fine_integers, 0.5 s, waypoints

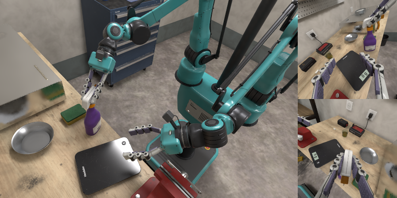R 661 -239 207, 69 36 -63, 45 -89 -1, 23. L 662 -5 189, 58 -67 -47, -79 -61 -10, 80. Camera 888 198 726, -55 -41 -72, -70 70 14
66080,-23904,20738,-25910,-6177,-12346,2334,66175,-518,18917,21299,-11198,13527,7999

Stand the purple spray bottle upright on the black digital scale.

67961,-19338,25870,-25624,-6802,-12205,0,66212,-562,18906,21299,-11214,13543,8000
